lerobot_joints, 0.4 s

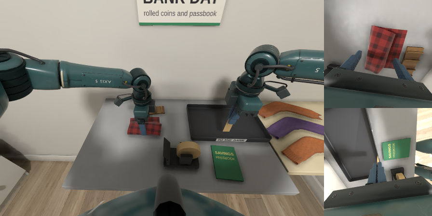R joints 109 51 -111 110 -81 81 -34, 432 -223 917, 0 0 -100, -100 0 0, 1. L joints 95 23 -111 88 -84 71 -28, 484 87 824, -2 -1 -100, 100 -1 -2, 90. Torso joints 335. Base. Camera 112 3 1267, 72 3 -69, 4 -100 0
{"right_j1.pos": 108.8, "right_j2.pos": 50.8, "right_j3.pos": -110.7, "right_j4.pos": 109.8, "right_j5.pos": -80.8, "right_j6.pos": 80.9, "right_j7.pos": -33.8, "right_grip.pos": 1, "left_j1.pos": 94.5, "left_j2.pos": 23.5, "left_j3.pos": -110.7, "left_j4.pos": 88.3, "left_j5.pos": -83.8, "left_j6.pos": 71.1, "left_j7.pos": -27.8, "left_grip.pos": 82, "t1.pos": 335.0, "forward.pos": 0.0, "left.pos": 0.0, "turn_left.pos": 0.0}

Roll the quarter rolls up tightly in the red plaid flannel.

{"right_j1.pos": 108.8, "right_j2.pos": 50.8, "right_j3.pos": -110.7, "right_j4.pos": 109.9, "right_j5.pos": -80.8, "right_j6.pos": 80.9, "right_j7.pos": -33.9, "right_grip.pos": 0, "left_j1.pos": 92.3, "left_j2.pos": 24.3, "left_j3.pos": -112.5, "left_j4.pos": 92.3, "left_j5.pos": -87.4, "left_j6.pos": 68.0, "left_j7.pos": -23.8, "left_grip.pos": 82, "t1.pos": 335.1, "forward.pos": 0.0, "left.pos": -0.1, "turn_left.pos": 0.0}
